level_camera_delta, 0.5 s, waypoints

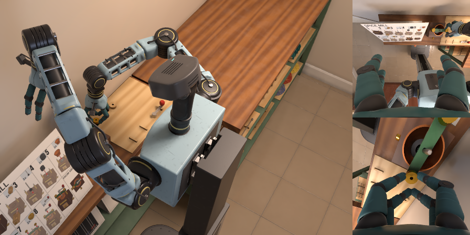R -187 1407 1187, 0 100 0, -100 0 5, 18, tips 18 -16 131, 19 18 131, -19 5 127, -19 -5 127. L -274 989 890, 0 100 0, 51 0 86, 112, tips 19 66 131, 19 -66 131, -19 -66 131, -19 66 131. Base. Camera 1572, 7 76 65, 100 -9 0

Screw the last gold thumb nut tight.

R515500490500635500485t500517493i500474488m500487493r500513493 L500500501500500500500 B500500500
